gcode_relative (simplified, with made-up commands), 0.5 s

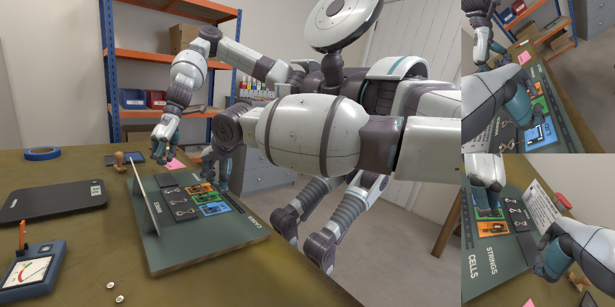R 700 -194 66, 0 0 -100, 77 64 0, 3, tips 24 41 134, 27 76 135, 9 54 93. L 610 1 44, -3 0 -100, 0 100 0, 10, tips 24 -36 134, 26 -80 136, 8 -54 93. Base. Camera 918 526 357, -53 -79 -31, -84 53 9

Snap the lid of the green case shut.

T1 G91 G1 X0.0 Y0.0 Z0.0 A0.0 B0.0 C0.0 S2.6
T2 G91 G1 X0.1 Y-0.2 Z-19.3 A0.0 B0.0 C0.0 S9.8
